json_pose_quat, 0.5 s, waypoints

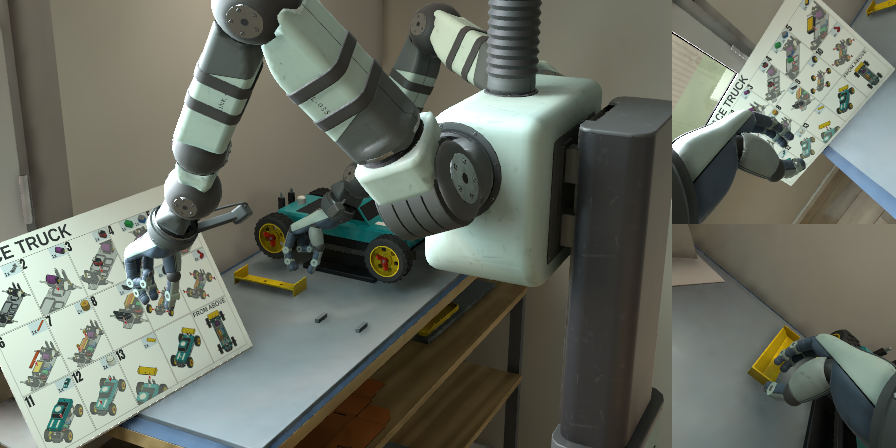R 526 -241 59, -1 26 -97, 100 1 0, 24, tips 12 21 104, 20 58 105, 5 58 105, -8 34 55. L 445 259 213, 0 0 -100, -98 18 0, 27, tips 13 -19 105, 20 -59 106, 5 -59 105, -8 -34 55. Base. Camera -378 1216 772, 47 -82 -35, -87 -49 -1
{"right": {"position": [0.526, -0.241, 0.059], "rotation": [0.094, -0.699, -0.703, -0.091], "gripper": 0.024, "thumb": [0.012, 0.021, 0.104], "index": [0.020, 0.058, 0.105], "middle": [0.005, 0.058, 0.105], "ring": [-0.008, 0.034, 0.055]}, "left": {"position": [0.445, 0.259, 0.213], "rotation": [0.002, -0.640, 0.769, -0.001], "gripper": 0.027, "thumb": [0.013, -0.019, 0.105], "index": [0.020, -0.059, 0.106], "middle": [0.005, -0.059, 0.105], "ring": [-0.008, -0.034, 0.055]}, "base": [0.000, 0.000, 0.000]}

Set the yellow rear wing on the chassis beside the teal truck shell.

{"right": {"position": [0.526, -0.234, 0.028], "rotation": [0.093, -0.699, -0.703, -0.091], "gripper": 0.025, "thumb": [0.013, 0.020, 0.104], "index": [0.019, 0.058, 0.105], "ring": [-0.008, 0.034, 0.054]}, "left": {"position": [0.446, 0.259, 0.212], "rotation": [0.003, -0.637, 0.771, -0.002], "gripper": 0.028}}
